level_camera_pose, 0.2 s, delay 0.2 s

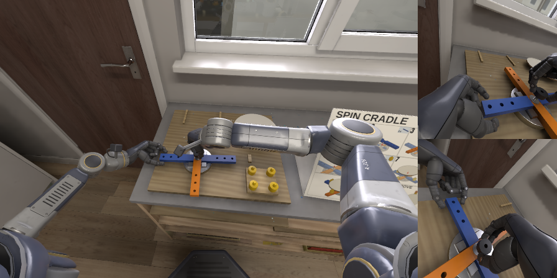R -44 517 370, 0 100 0, -50 0 87, 26, tips 15 26 124, 24 66 126, 6 67 125, -10 43 56, -22 42 51. L -184 553 374, 80 60 -2, -3 0 -100, 27, tips 15 -18 124, 15 -75 125, 6 -43 74, -10 -40 66, -22 -39 60. Base. Head 0 50. Camera 604, 0 76 65, 100 0 0
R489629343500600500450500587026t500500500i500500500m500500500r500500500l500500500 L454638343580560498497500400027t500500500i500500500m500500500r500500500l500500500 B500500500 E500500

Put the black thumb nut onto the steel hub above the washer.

R489629343500600500450500587010t501510498i499494498m500496499l500500501 L454639343580560498497500400025t500496500i500504500
